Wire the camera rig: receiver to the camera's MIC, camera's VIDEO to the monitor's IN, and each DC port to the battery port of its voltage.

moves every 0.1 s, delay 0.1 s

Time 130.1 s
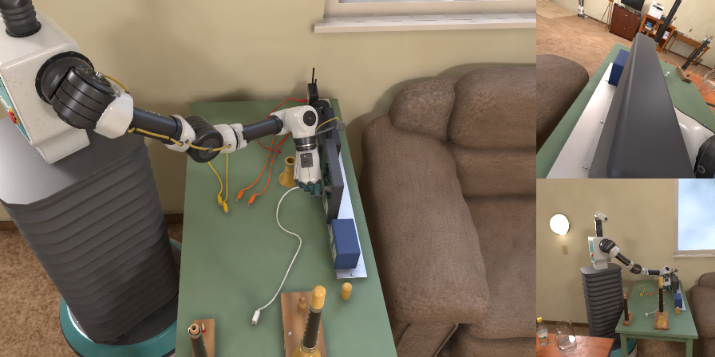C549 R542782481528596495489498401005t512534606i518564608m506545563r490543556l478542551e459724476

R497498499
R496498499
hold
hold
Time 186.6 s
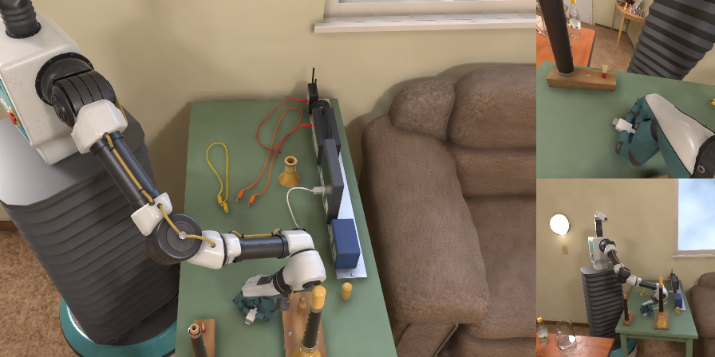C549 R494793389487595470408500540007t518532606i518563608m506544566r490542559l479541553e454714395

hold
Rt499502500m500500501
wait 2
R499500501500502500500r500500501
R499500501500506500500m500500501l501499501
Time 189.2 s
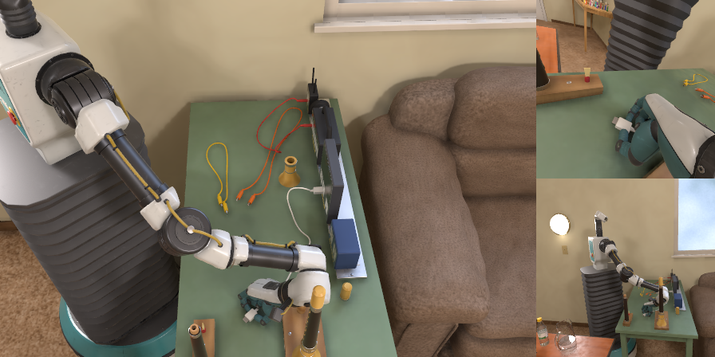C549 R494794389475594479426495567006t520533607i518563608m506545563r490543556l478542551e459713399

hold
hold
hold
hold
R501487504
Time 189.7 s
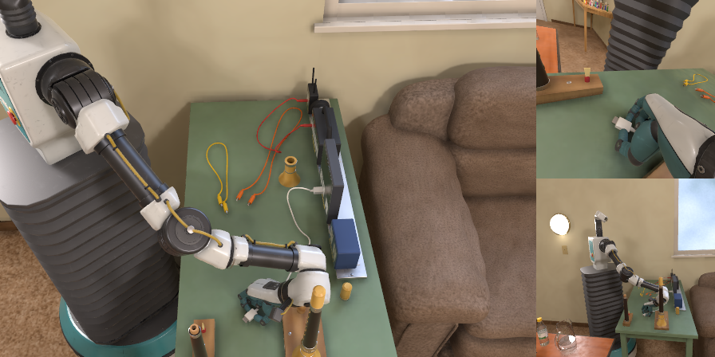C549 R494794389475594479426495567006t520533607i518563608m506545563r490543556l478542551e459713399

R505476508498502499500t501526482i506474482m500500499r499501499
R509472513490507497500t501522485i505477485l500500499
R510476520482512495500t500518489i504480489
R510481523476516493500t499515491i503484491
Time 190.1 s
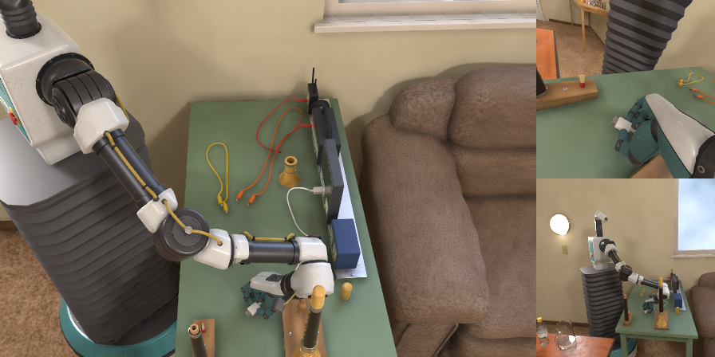C549 R497786392476593472430503571006t520533607i518563608m506545562r490543556l478542551e458706391

R510486524474518492500t499513492i503485492
R511489523473519491500i503486493
R512490523474519491500t500512493i503487493
R513489522475520489500t500511494
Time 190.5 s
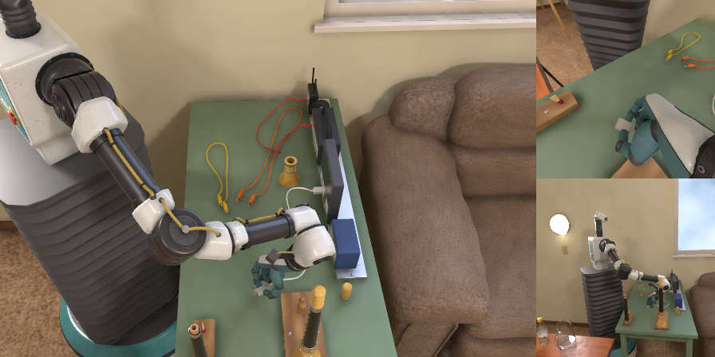C549 R502780400475580446451537579006t518533606i519563609m506545562r489544555l478542550e457706391

R512489521477521488500t501510495i501488494l501500501
R512488520479523486500
R512488519482524484500i501489494
R513487518485524482500i502489495
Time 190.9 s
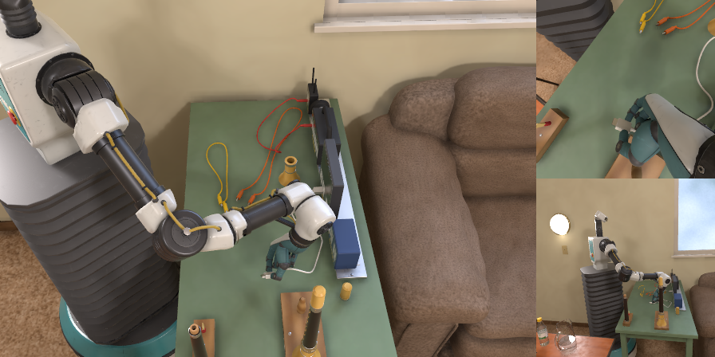C549 R508775409468565431489570571007t519532607i518563608m506545562r489544556l478542551e457712396

R512487517487524481500
R512487517488524480500
R511487516488524480500t501510495
R511487516489524480500
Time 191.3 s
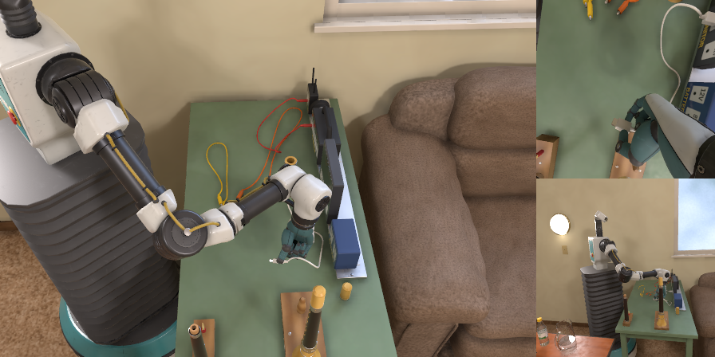C549 R513771415462562432526578557007t519532606i518563608m506545562r489544556l478542551e457714397

R511486516489524480500
R511485516490525479500
R510485516492525478500
R509484515495524477500
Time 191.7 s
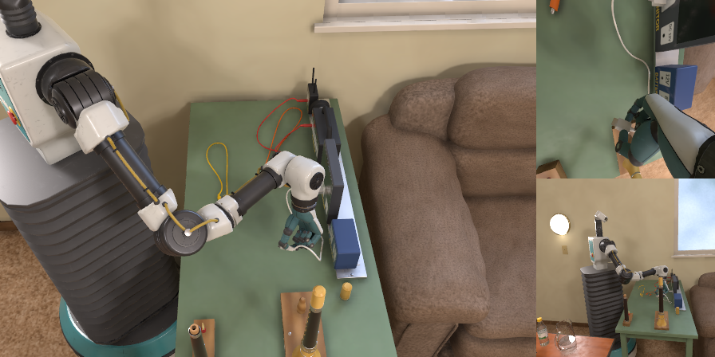C549 R518765422457566438568569526007t519532606i518563608m506545562r489544556l478542551e456720403

R507482514498523477500
R506481513500523476500
R504481513502523476500
R503481513503522475500
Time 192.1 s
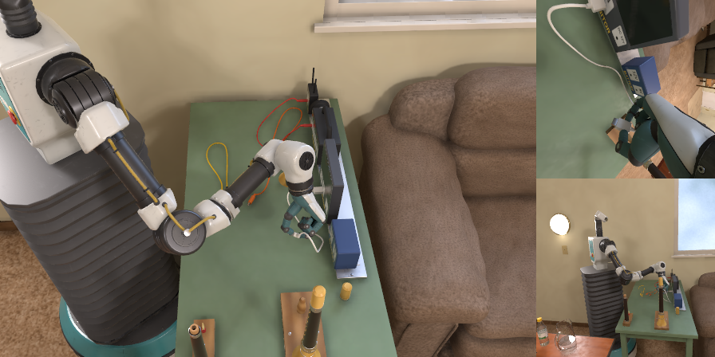C549 R521759428463579451591542499007t519532606i518563608m506545562r489544556l478542551e454721403

R503481512504521475500
R503481513504521475500
R503481513504522475500
R502481514504522475500
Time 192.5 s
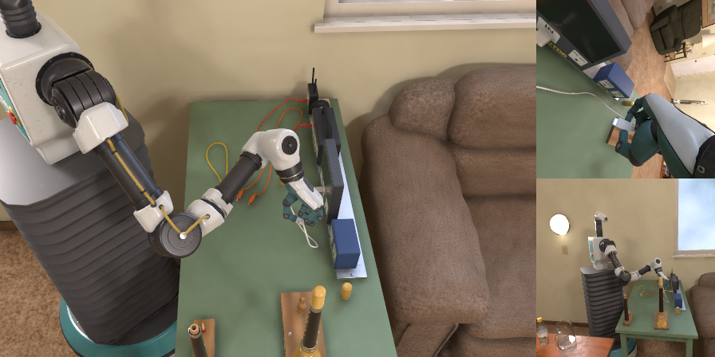C549 R523752434481592465595509471007t519532606i518563608m506545562r489544556l478542551e451725405

R502480513505522475500
R501480513506522475500
R500480512508521476500
R499479512510520476500
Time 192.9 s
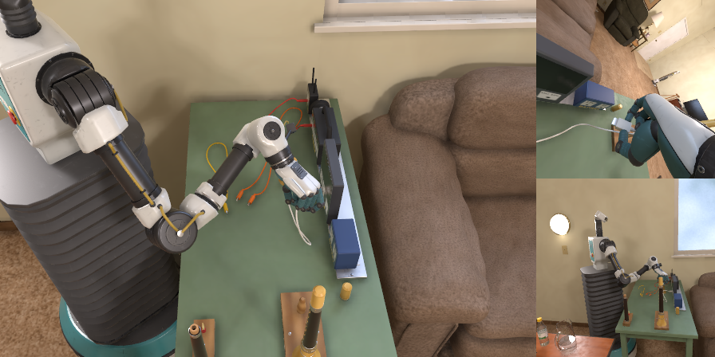C549 R525745439505597476580482443007t519532606i518563608m506545562r489544556l478542551e447733416

R498477512511520476500
R498477512512520476500
R497478512513519477500
R497479511513518478500
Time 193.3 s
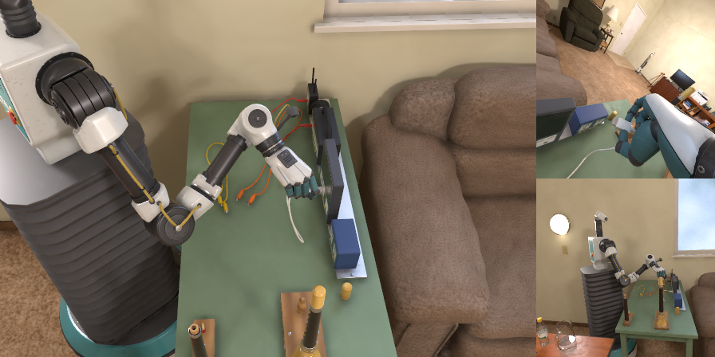C549 R525736444533594487552471420007t519532606i518563608m506545562r489544556l478542551e444738425

R497481510512517479500
R498484509510514482500
R498487508508511486500
R498490506506508490500
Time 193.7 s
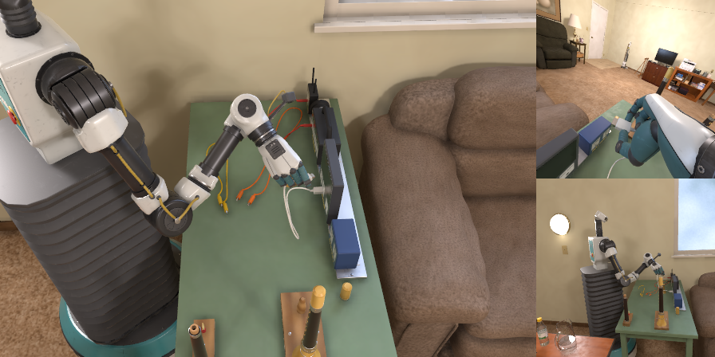C549 R526729448553584492527474407007t519532607i518563608m506545562r489544556l478542551e442740433

R499492504504506493500
R499495502502503496500
hold
Rt502510496i501490495
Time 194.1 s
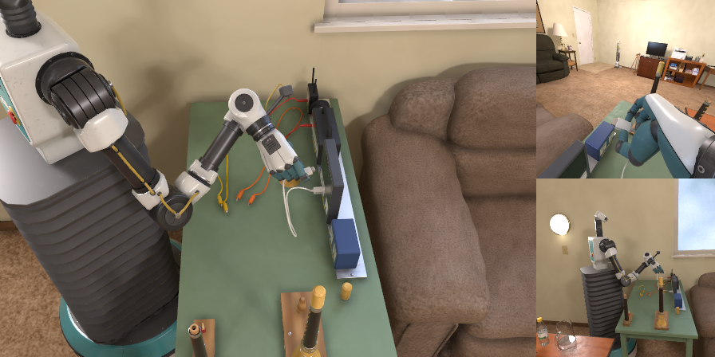C549 R526727449559581492520476405007t519532606i518563608m506545562r489544556l478542551e442741435

hold
hold
hold
hold
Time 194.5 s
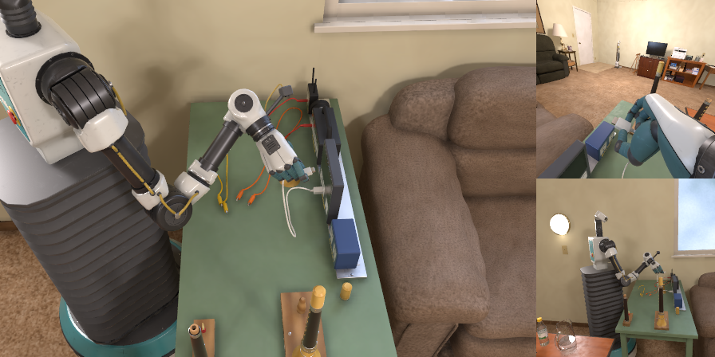C549 R526727449558581492520476405007t520532607i518562608m506545562r489544556l478542551e442741435

R500499501
hold
hold
hold
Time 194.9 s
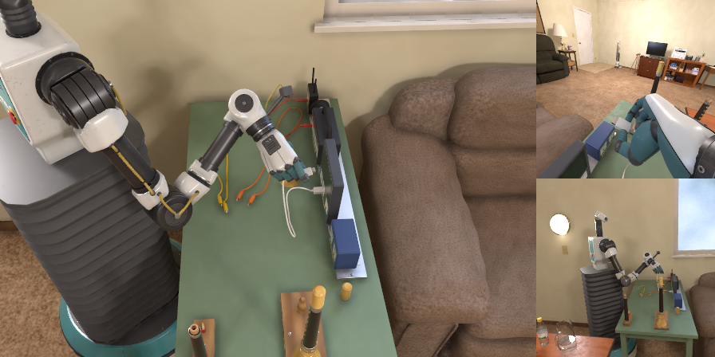C549 R526727449558581492520476405007t520532607i518562608m506545562r489544556l478542551e442741435

B502504504
B507515514
B513529527
B518541538
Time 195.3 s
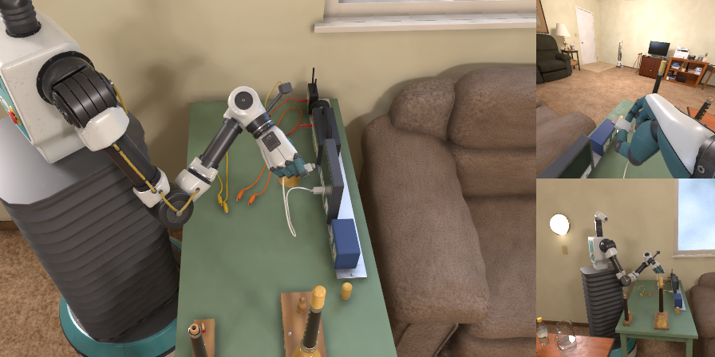C549 R525727464559581496526476406007t520532607i518562608m506545562r489544556l478542551e441741445

B520546543
B519543540
B515534532
R502500493501500500500 B509519518
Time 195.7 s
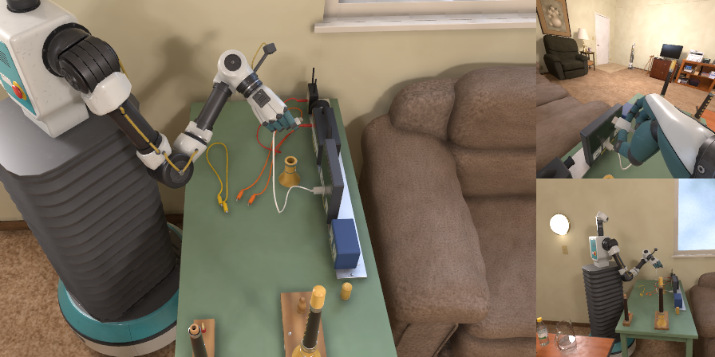C549 R519727501559581501536475410007t520532607i518562608m506545562r489544556l478542551e439741471

R501500491
hold
hold
hold
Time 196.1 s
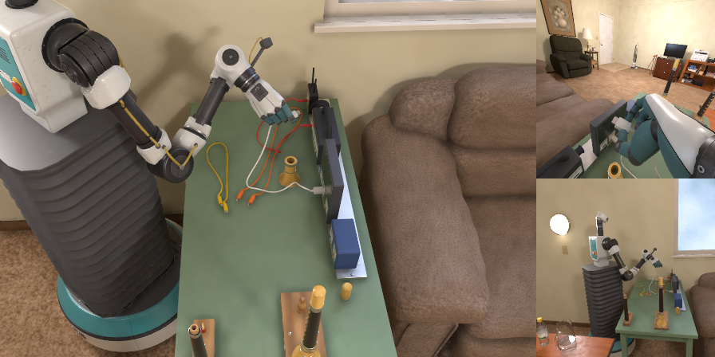C549 R520728498559581502536476410007t520532607i518562608m506545562r489544556l478542551e439741471

hold
hold
hold
hold
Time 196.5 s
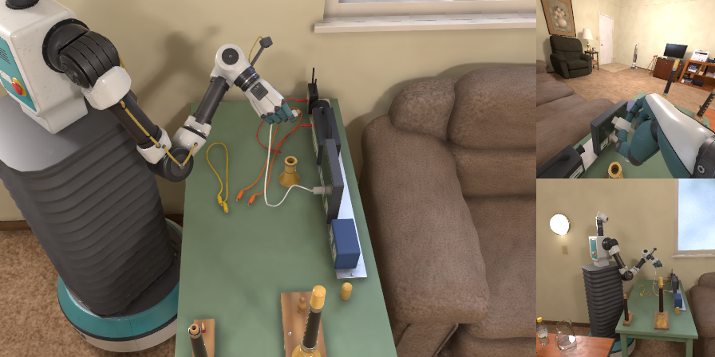C549 R519727500559581502536476410007t520532607i518562608m506545562r489544556l478542551e438741473

hold
hold
hold
hold
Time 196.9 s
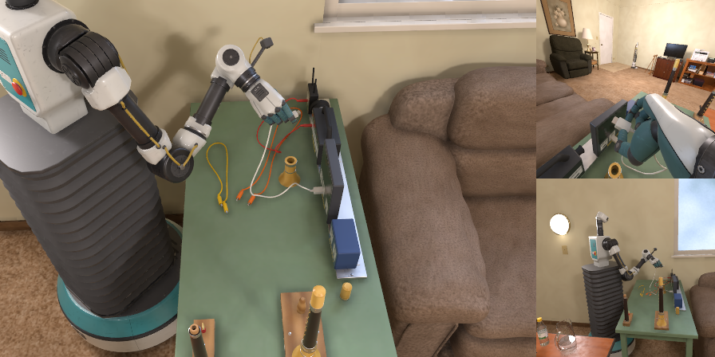C549 R519727500559581502536476410007t520532607i518562608m506545562r489544556l478542551e439741472

hold
hold
hold
Rt500510495
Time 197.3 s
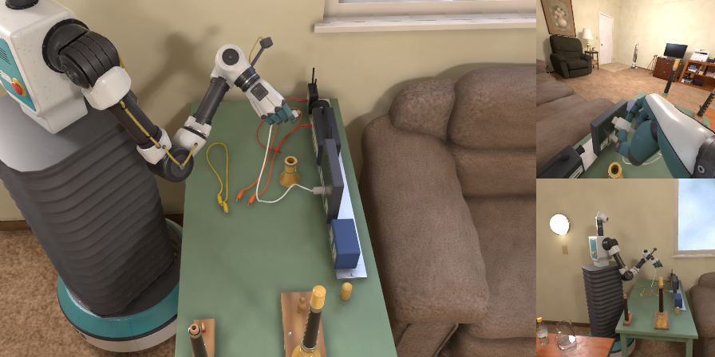C549 R519727500559581502536476410007t520532607i518562608m506545562r489544556l478542551e439741472

hold
hold
hold
hold
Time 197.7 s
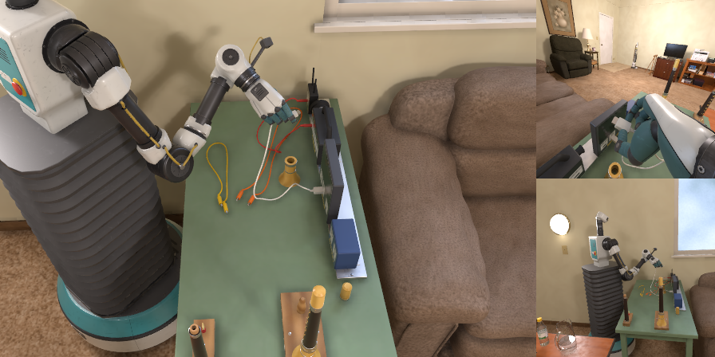C549 R519727500559581502536476410007t520532607i518562608m506545562r489544556l478542551e439741472

hold
R499506506501502502500
R500515513502504504500
R500526521502506507500
